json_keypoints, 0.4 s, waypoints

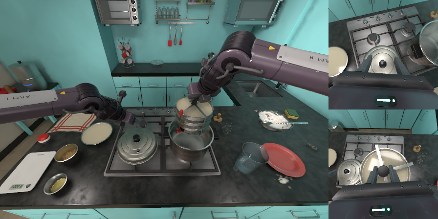R 605 -136 1255, 57 9 -82, 16 -99 0, 31. L 599 166 1124, 53 -22 -82, -38 -93 0, 64. Base. Head 0 39. Camera 146 1 1570, 77 0 -63, 0 -100 0
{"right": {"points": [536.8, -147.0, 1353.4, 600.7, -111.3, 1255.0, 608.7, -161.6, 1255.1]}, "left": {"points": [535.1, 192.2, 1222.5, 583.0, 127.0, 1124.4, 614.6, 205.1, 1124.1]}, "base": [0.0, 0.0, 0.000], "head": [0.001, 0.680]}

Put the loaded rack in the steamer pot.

{"right": {"points": [531.4, -151.1, 1343.1, 598.2, -130.6, 1245.0, 601.3, -150.4, 1245.1]}, "left": {"points": [533.9, 191.3, 1223.2, 581.9, 126.1, 1125.1, 613.5, 204.2, 1124.9]}, "base": [0.0, 0.1, 0.000], "head": [0.000, 0.681]}
